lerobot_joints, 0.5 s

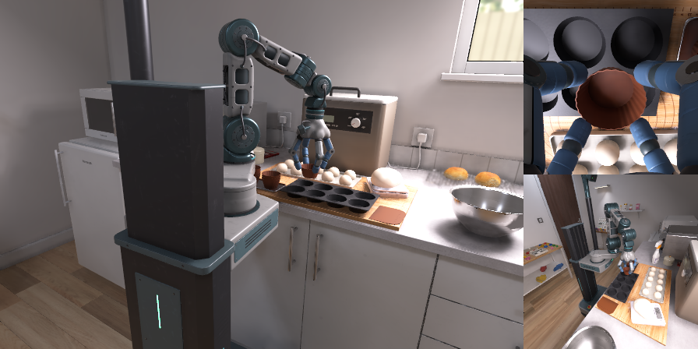R joints -25 67 -8 130 0 58 -83, 404 -102 971, 0 1 -100, 75 66 0, 65, tips 0 -42 158, 42 0 158, 0 42 158, -42 0 157. Torso joints 581. Base. Camera -632 -446 1281, 85 43 -31, 46 -89 2
{"j1.pos": -25.3, "j2.pos": 67.3, "j3.pos": -7.5, "j4.pos": 130.3, "j5.pos": -0.3, "j6.pos": 57.6, "j7.pos": -82.8, "grip.pos": 41, "thumb_x.pos": 0.0, "thumb_y.pos": -41.9, "thumb_z.pos": 157.6, "index_x.pos": 42.4, "index_y.pos": 0.0, "index_z.pos": 157.7, "middle_x.pos": 0.0, "middle_y.pos": 42.5, "middle_z.pos": 157.6, "ring_x.pos": -41.9, "ring_y.pos": 0.0, "ring_z.pos": 157.2, "t1.pos": 581.4, "forward.pos": 0.0, "left.pos": 0.0, "turn_left.pos": 0.0}

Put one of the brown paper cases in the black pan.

{"j1.pos": -8.6, "j2.pos": 62.0, "j3.pos": 6.5, "j4.pos": 115.1, "j5.pos": 0.1, "j6.pos": 58.4, "j7.pos": -94.5, "grip.pos": 39, "thumb_x.pos": 0.0, "thumb_y.pos": -40.9, "thumb_z.pos": 157.4, "index_x.pos": 40.6, "index_y.pos": 0.0, "index_z.pos": 157.4, "middle_x.pos": 0.0, "middle_y.pos": 40.6, "middle_z.pos": 157.4, "ring_x.pos": -40.2, "ring_y.pos": 0.0, "ring_z.pos": 157.5, "t1.pos": 581.4, "forward.pos": -0.1, "left.pos": 0.0, "turn_left.pos": 0.0}
